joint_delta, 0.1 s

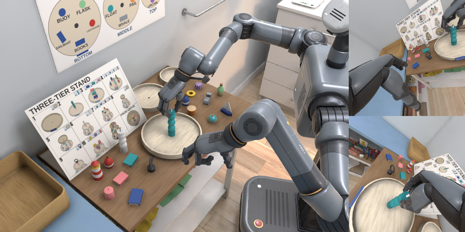R joints 90 36 -76 94 75 -57 36, 598 122 150, 0 -1 -100, 69 73 -1, 22, tips 18 28 123, 25 66 124, 6 66 124, -13 40 60. L joints -8 72 47 129 82 -97 24, 422 435 265, 0 0 -100, -100 0 0, 96, tips 17 13 122, 29 -106 123, 6 -107 125, -13 -40 67. Torso joints 543. Base. Camera 393 1017 970, 16 -72 -68, -98 -21 0

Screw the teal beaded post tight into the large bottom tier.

R531468461513382386833485t501517495i499492498m500491497r500501498 L501501499500500500501500t500500500r500500500
